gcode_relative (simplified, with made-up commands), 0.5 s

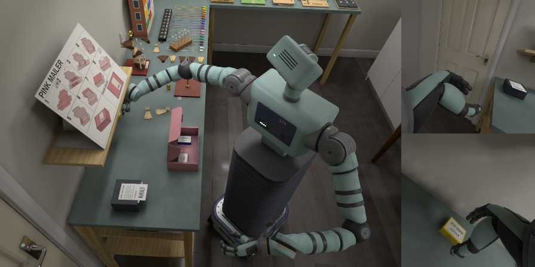R 417 -741 898, 8 -12 -99, 51 -85 14, 62, tips 13 2 105, 18 77 105, 3 77 106. L 505 161 1006, 5 -87 -50, -100 -1 -9, 34, tips 13 -16 105, 17 -63 105, 3 -62 105. Base. Camera 834 334 2042, -44 -45 -78, -73 68 2

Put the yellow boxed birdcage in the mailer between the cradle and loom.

T1 G91 G1 X10.4 Y-5.9 Z-31.6 A0.6 B0.7 C0.1 S63.0
T2 G91 G1 X-0.1 Y-0.1 Z0.1 A0.0 B0.0 C0.0 S34.0
